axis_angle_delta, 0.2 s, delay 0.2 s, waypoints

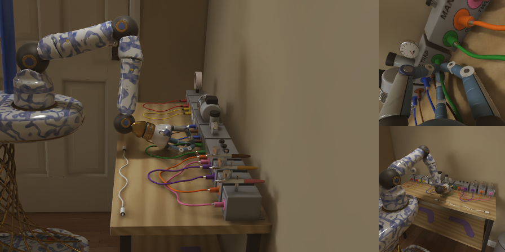R 633 -125 35, 95 2 -32, -32 1 -95, 3, tips 0 -13 140, 7 0 143, -10 2 144. Base. Camera 421 -1585 660, 13 93 -35, 99 -11 6

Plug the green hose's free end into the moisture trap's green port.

position: 0.0 0.0 0.1; rotation: 0.09 -0.98 -0.18 0.6; gripper: 3.2; thumb: 0.0 -0.9 0.7; index: 1.3 1.1 0.4; middle: -1.3 1.3 0.4
base: 0.0 0.0 0.1
